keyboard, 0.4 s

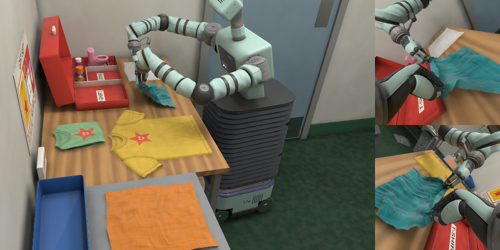R -193 781 1656, 0 100 0, 19 0 -98, 0, tips 13 35 103, 17 46 105, 4 44 104. L -152 780 1518, 0 100 0, 35 0 -94, 0, tips 13 -35 103, 18 -48 105, 4 -47 105. Base. Camera 1671, 4 55 84, 100 -7 0

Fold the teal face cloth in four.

R> d22 r33 w6 L> d22 r33 w6
